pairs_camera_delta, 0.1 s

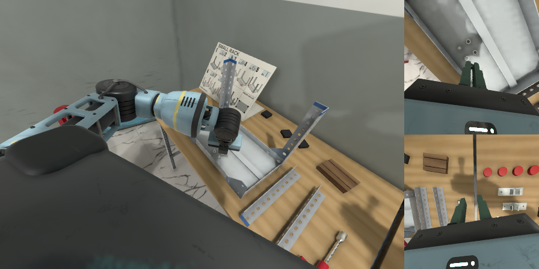R 532 205 271, 24 44 86, 72 51 -46, 26. L 86 65 608, 7 45 89, 97 16 -16, 6. Base. Head 28 49. Camera 576, 0 -66 -75

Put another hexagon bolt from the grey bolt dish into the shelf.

R: position x=+0 y=+0 z=+0 | L: position x=+8 y=+29 z=+9 rotation rx=-0.1 ry=+0.1 rz=+0.0 grip=-6 | base forward=+0 left=+0 turn_left=+0.0
